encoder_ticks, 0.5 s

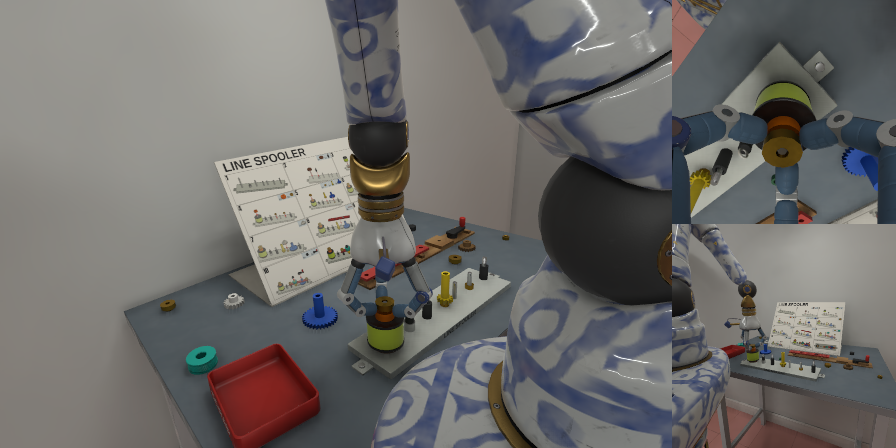R joints -23 26 -62 143 47 32 -69, 291 -151 874, 0 0 -100, 99 -15 0, 28, tips 0 -22 132, 15 12 131, -19 14 132. Torso joints 530. Base. Camera 131 288 1185, 43 -83 -35, -90 -43 -8
1789,2343,1346,3680,2578,2413,1258,28,0,-22,132,15,12,131,-19,14,132,530,0,0,2048

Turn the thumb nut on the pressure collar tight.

1796,2343,1349,3678,2577,2414,1251,22,0,-17,132,15,8,133,-20,11,133,530,0,0,2048
